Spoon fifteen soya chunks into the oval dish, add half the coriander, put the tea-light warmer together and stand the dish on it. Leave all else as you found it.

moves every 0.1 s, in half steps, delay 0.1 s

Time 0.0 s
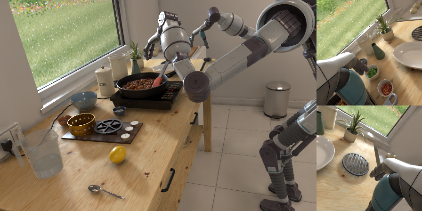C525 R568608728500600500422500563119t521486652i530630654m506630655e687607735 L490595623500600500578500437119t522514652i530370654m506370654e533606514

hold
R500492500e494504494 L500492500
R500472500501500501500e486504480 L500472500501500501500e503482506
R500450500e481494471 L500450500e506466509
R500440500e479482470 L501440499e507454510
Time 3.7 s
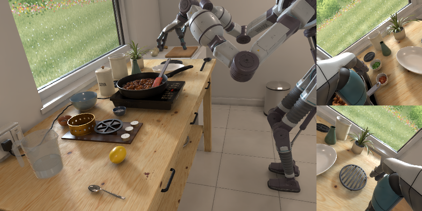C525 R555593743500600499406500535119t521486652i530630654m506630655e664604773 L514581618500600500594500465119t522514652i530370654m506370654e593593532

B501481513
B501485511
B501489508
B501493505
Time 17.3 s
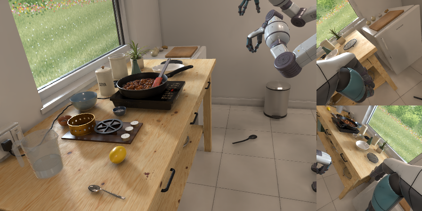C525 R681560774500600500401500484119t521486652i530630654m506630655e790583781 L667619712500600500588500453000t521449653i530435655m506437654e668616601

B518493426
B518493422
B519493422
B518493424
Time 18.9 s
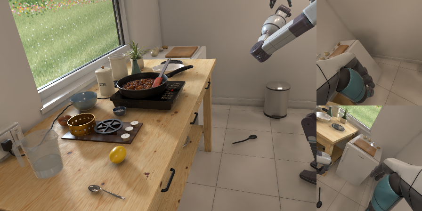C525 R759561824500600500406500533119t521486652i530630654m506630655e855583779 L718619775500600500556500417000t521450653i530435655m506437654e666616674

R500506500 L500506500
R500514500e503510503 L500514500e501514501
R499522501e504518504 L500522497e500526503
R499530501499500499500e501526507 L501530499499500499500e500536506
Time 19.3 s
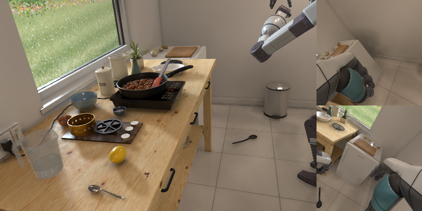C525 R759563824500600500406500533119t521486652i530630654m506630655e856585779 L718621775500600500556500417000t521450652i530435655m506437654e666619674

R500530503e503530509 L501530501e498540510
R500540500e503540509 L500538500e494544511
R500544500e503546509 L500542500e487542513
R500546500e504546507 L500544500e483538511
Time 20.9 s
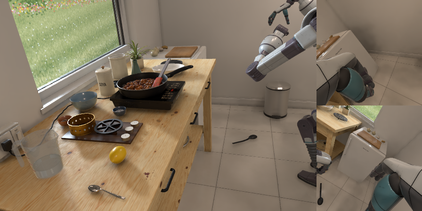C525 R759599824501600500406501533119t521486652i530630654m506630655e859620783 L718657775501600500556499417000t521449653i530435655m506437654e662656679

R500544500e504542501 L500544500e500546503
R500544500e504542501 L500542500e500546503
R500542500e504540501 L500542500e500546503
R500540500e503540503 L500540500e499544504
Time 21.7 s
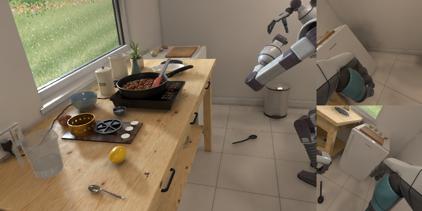C525 R759617824501600500406501533119t521486652i530630654m506630655e861637784 L718675775501600500556499417000t521449653i530435655m506437654e661675680

R500544500e506542503 L500544500e496544507
R500544500e504542504 L499544501e491542508
R499546501e504544504 L499546501t500498499e489540508
R501544501e503544506 L500544500e489538511
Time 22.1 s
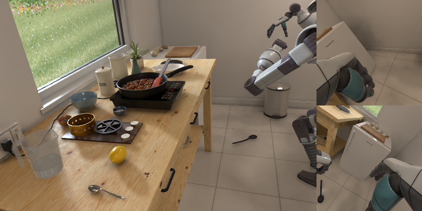C525 R759626824501600500406501533119t521486652i530630654m506630655e861646785 L718684776501600500556499417000t521449653i530435655m506437654e660684681

R501544501e503544506 L500544500e487538513
R500544500e503544506 L500544500e487540513
R500544500e503544506 L500544500e490544513
R500546500e504544504 L500546500e494548511
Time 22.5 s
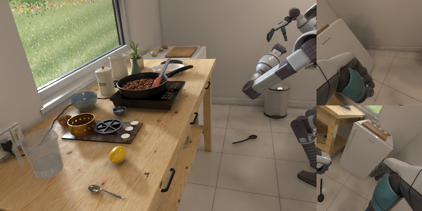C525 R759635824501600500406501533119t521486652i530630654m506630655e862655786 L718694775501600500556499417000t521450653i530435655m506437654e657693684

R500544500e506544506 L500544500e494548511
R500544500e504542507 L499544501e491546514
R500542500e504544507 L499542501e484538518
R500544500e504544507 L500544500e477532519
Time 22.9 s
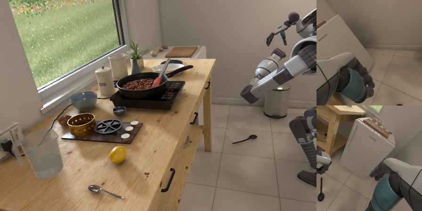C525 R759644824501600500406501533119t521486652i530630654m506630655e863664787 L718703776501600500556499417000t521450653i530435655m506437654e655702686

R500542500e504542507 L500542500t501497500e471524522
R500542500e504542507 L500542500e467518524
R500540500e506540506 L499540501e467514524
R500538500e506538506 L500538500500500500500e470516524
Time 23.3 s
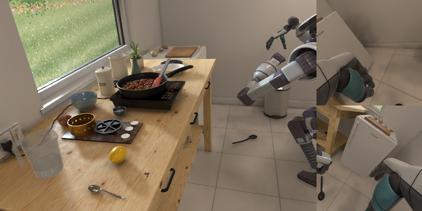C525 R759653824501600500406501533119t521486652i530630654m506630655e864673789 L718712776500600500556500417000t521449653i530435655m506437654e648707691

R500532500e506534509 L500532500e476518524
R500526500e503532509 L500526500e481518524
R500518500501500501500e506522506 L500518500e487512518
R501512499e508510500 L500512500500500500500e491506511
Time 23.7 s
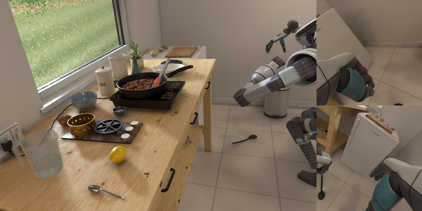C525 R759660824501600500406501533119t521486652i530630654m506630655e864679790 L718718776500600500556500417000t521449653i530435655m506437654e644710695

Re507500499 Le494500506
R501502499
Lt500498499
L500502500
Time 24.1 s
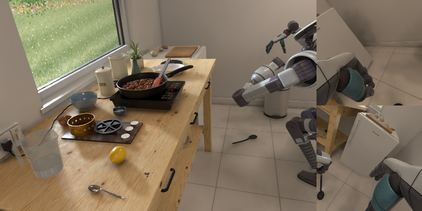C525 R759660824500600500406500533119t521486652i530630654m506630655e866679790 L718719776500600500556500417000t521449653i530435655m506437654e643710696

hold
L500502500
L494520500t501501500i500499500m500497500
L487544498500502500500t500511501i500489501m499486502
L477574497500504500500t500521501i500480501m500481501
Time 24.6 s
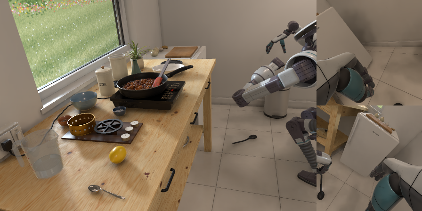C525 R759660824500600500406500533119t521486652i530630654m506630655e866679790 L717723776500600500555500417000t521452653i530432655m506433655e642712693

L472594497500506500500t500520500i500481500m500486499e474524436
L468606495500506500500m500488499e473522429
L466610497e476522429
L468612495501504499500e481524429
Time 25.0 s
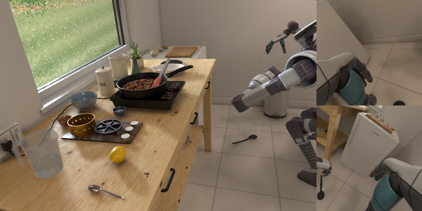C525 R759660824500600500406500533119t521486652i530630654m506630655e866679790 L710744775500600499552500415037t521471653i530414655m506415654e638716680

L466612494501506499500e484524432
L465612495501506499500e487520438
L465612495503506500500e490518443
L466610497503506500500e494516448
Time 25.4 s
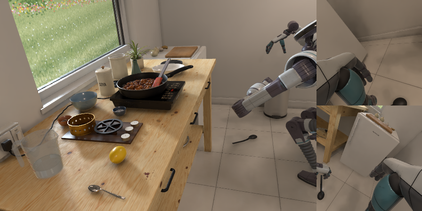C525 R759660824500600500406500533119t521486652i530630654m506630655e866679790 L703767774500600499549500413038t521472653i530413655m506413654e635720668

L465610495501506499500e498518452
L465610495501504499500e501516458
L466612494501504499500e503516463
L466612497503506500500e506516469
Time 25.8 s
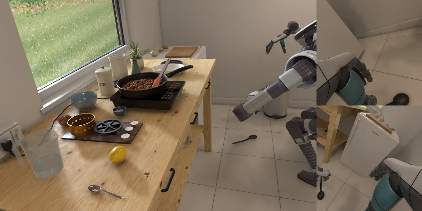C525 R759660824500600500406500533119t521486652i530630654m506630655e866679790 L696790773500600499546499411038t521472653i530413655m506413654e635724660

L466612497503506500500e509518472
L466610497501506499500e512518478
L466612494e514518483
L466608497501504501500e516518488
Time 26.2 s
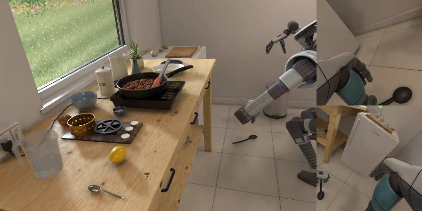C525 R759660824500600500406500533119t521486652i530630654m506630655e866679790 L689813773500600499542499409038t521472653i530413655m506413654e638727656

L469602497501506501500e517520492
L475584497e517518495
L479564498501502499500e513512496
L489538500
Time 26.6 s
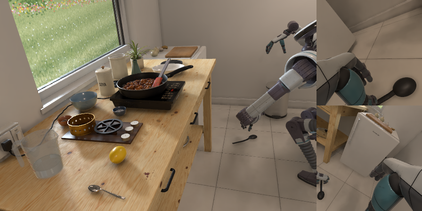C525 R759661824500600500406500533119t521486652i530630654m506630655e865679790 L684831772500600499539499408038t521472653i530413655m506413654e641731655

hold
L500502500
hold
hold
Lt500502501i499496501m500502499
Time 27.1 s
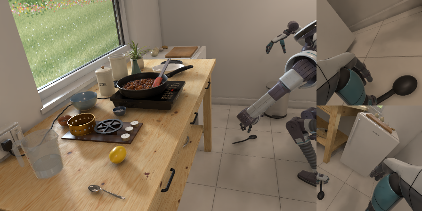C525 R759661824500600500406500533119t521486652i530630654m506630655e866679790 L683833772500600500539500408038t521472653i530413655m506413654e641731655

Lt500512502i497484502m501514490
Lt500525502i494470501m501526470
Lt501531500i493468498m502529449
Lt501529497i494474496m503516458
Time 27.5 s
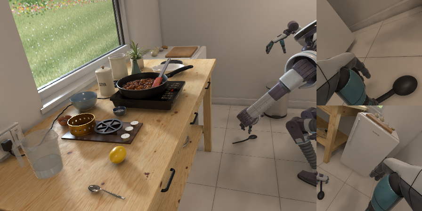C525 R759661824500600500406500533119t521486652i530630654m506630655e866679790 L683833772500600500539500408062t521494655i525385656m507440623e641731655

Lt501519496m502506475
Lt500510497m500503491
Lm500501493
hold
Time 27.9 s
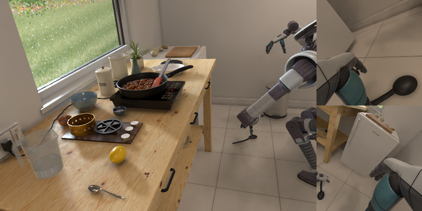C525 R759661824500600500406500533119t521486652i530630654m506630655e866679790 L683833772500600500539500408084t522513652i522371653m509447596e641731655

Lt500501500
Lm500499499
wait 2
L485504493t500491502i500509502
L468508487t500488502i500512502
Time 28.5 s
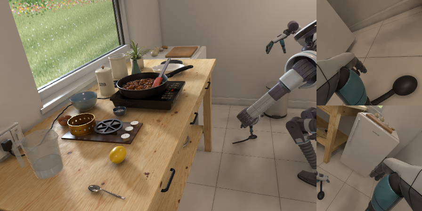C525 R759661824500600500406500533119t521486652i530630654m506630655e866679790 L683833772500600500539500408083t522513652i522373653m509445593e641731654

L459510484t500486501i500514501
L462510484t500488500i500511500e483488483
L461510482t500490500i500510500e482488484
L459510484t500490500i500510500e485488484
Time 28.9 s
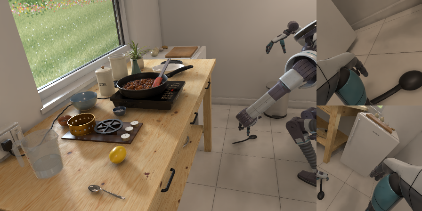C525 R759661824500600500406500533119t521486652i530630654m506630655e866679790 L674835768500600500539500408058t522496653i522390655m509445593e638729650

L461510482t500489500i500511500e486490483
L461508482t500489500i500511500e486490483
L462510484t500490500i500511500e488492484
L459510484500498500500t500490500i501511500e488490484
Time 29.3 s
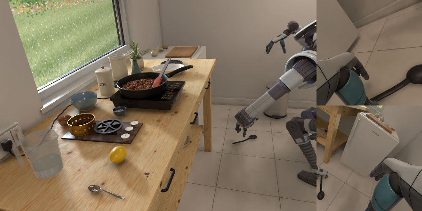C525 R759661824500600500406500533119t521486652i530630654m506630655e866679790 L666837765500600500539500408038t522483653i522404655m509445593e635727647

L461510482t500491500i500505500e488490484
L461510482t499492500i500505500e489492483
L461510482t500498499i500506499m500500499e490492484
L461510482t500501500i500502500e489490486
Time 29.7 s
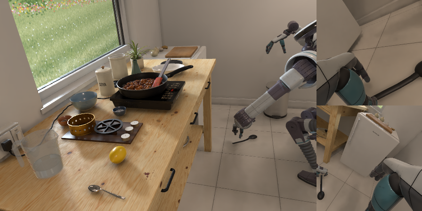C525 R759661824500600500406500533119t521486652i530630654m506630655e866679790 L658839761500600500540500408025t521474653i522411655m509445593e633725644

L462510484t500499500e490490487
L462510484t500496500i500503500e490492487
L461510482t501488498i502511498m500500497e490492487
L461508482t500499500i500501500m500500501e490492487
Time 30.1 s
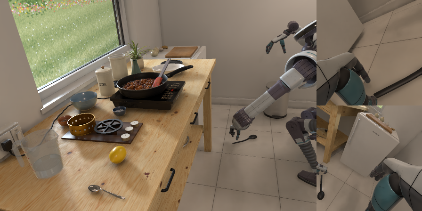C525 R759661824500600500406500533119t521486652i530630654m506630655e866679790 L650841758500600500540500408019t522470653i523416654m509445592e631723641

L462508484500498500500i499496500e492492489
L468508487i499493501m500500502e493494490
L480506491e497496494
Le499498499
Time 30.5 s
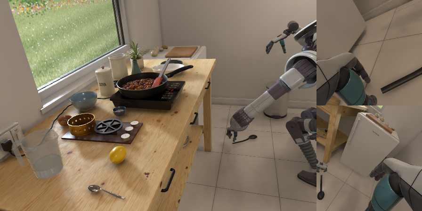C525 R759661824500600500406500533119t521486652i530630654m506630655e866679790 L643843755500600500541500409023t521472653i522412655m509445593e629722639

hold
hold
hold
L514512509
L529526516
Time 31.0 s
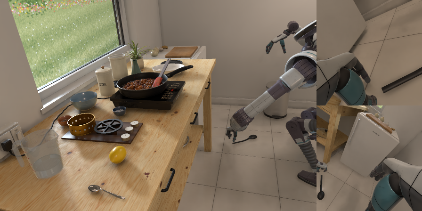C525 R759660824500600500406500533119t521486652i530630654m506630655e865679790 L644843755500600500541500409023t521472653i522412655m509445593e630722640

L539536520
L536534520
L525532515
L514530506e521516516
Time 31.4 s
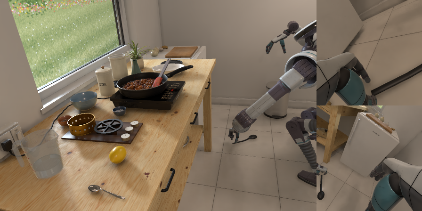C525 R759661824500600500406500533119t521486652i530630654m506630655e866679790 L651851759500600499541499409023t521472653i522412655m509445593e636729645

L504530501e515512513
L501528501e515512510
L503520500
hold
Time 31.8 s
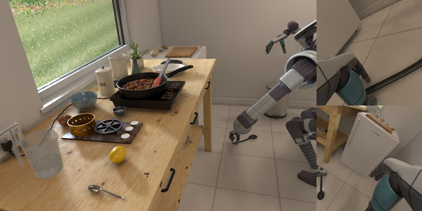C525 R759661824500600500406500533119t521486652i530630654m506630655e866679790 L652856760500600500541499409023t521472653i522412655m509445593e639731647

L497500500
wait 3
Lt500496500i500503500
Lt500494500i500504500
Li500504500
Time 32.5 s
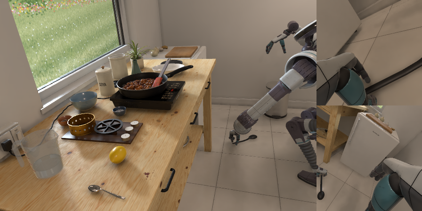C525 R759661824500600500406500533119t521486652i530630654m506630655e866679790 L652856760500600500541500409019t521469653i523414655m509446593e640731647

Lt500496500i500505500
Lt500496500i501504500
Li501505500
Lt500496500i501505500
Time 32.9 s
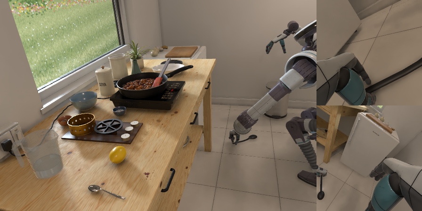C525 R759661824500600500406500533119t521486652i530630654m506630655e866679790 L652856760500600500541500409011t522464653i523419655m509446593e640731647

Lt500496500i500504500
Lt500496500i500504500
Lt499496500i500504500
Lt500496500i501505500
Lt500499499i500502499
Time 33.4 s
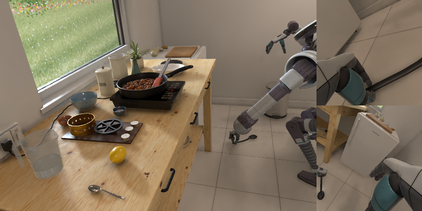C525 R759661824500600500406500533119t521486652i530630654m506630655e866679790 L652856760500600500541500409005t521460654i524424655m509446593e640731647

Lt501495498i501505498m500500497
Lt501493498i501506498m500501496
hold
Lm500500496
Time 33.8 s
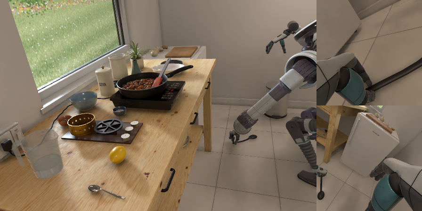C525 R759661824500600500406500533119t521486652i530630654m506630655e866679790 L652856760500600500541500409003t522459653i524425655m509446589e640731647

Lm500500496
Lm500500496
Lm500500496
hold
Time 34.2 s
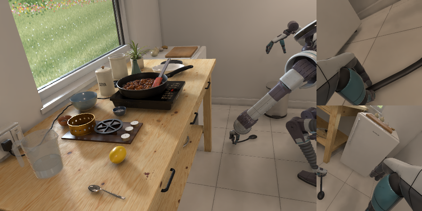C525 R759661824500600500406500533119t521486652i530630654m506630655e866679790 L652856760500600500541500409003t522459653i524425655m509446585e640731647

Lm500500496
hold
Lm500499497
L501486501
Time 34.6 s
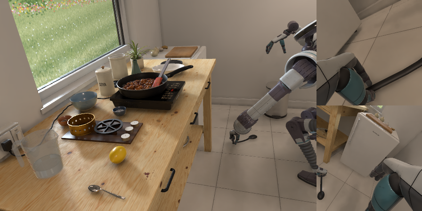C525 R759661824500600500406500533119t521486652i530630654m506630655e866679790 L652856760500600500541500409003t522459653i524425655m509446581e640731647

L506464503
L508444506m500499499
L511434506e469472488
L514432506e469470491
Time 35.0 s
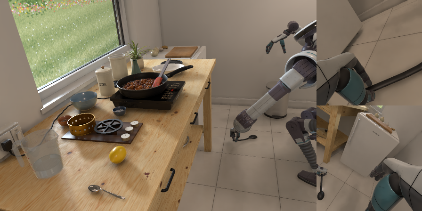C525 R759661824500600500406500533119t521486652i530630654m506630655e866679790 L653846760500600500541500409004t522459653i524425655m509444579e635727644

L518434507e473474493
L521436510e476476495
L524436510t500496499i501505499e479478498
L525438512e483480500
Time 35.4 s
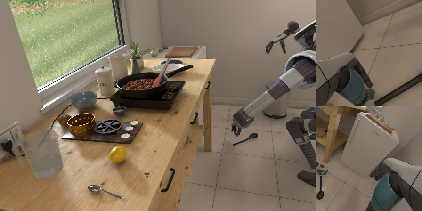C525 R759661824500600500406500533119t521486652i530630654m506630655e866679790 L657832762500600500541500409000t523453652i525431653m509444579e630722643

L527440513t499504502i499495502m500502514e487484504
L520462509t499501502i499498502e491490506
Lt499499501i499500501
Lt500495500i501505500
